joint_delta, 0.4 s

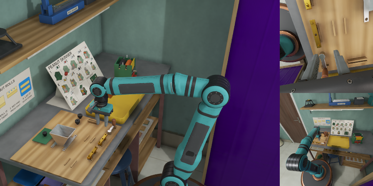R joints -78 -18 120 -1 78 96, 147 399 102, 1 0 -100, 30 95 0, 36. Base. Camera -1182 163 1146, 84 3 -54, 5 -100 2

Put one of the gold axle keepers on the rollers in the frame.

R326521504507474689500 B500500500
